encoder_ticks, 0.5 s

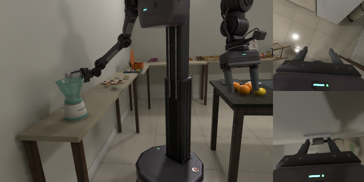R joints -11 34 15 46 -33 55 100, 447 -521 159, 98 20 -1, -1 1 -100, 62. L joints -12 111 -47 109 -21 -15 161, 293 576 216, 19 29 -94, 85 -53 1, 76. Torso joints 945. Base. Camera 909 791 383, -60 -75 -26, -77 64 -6
1927,2439,2221,2571,1670,2673,3189,62,1916,3316,1510,3292,1805,1876,3885,76,945,0,0,2048

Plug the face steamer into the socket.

1821,2412,2285,2645,1655,2685,3175,62,1916,3317,1507,3293,1808,1876,3885,76,945,0,0,2048
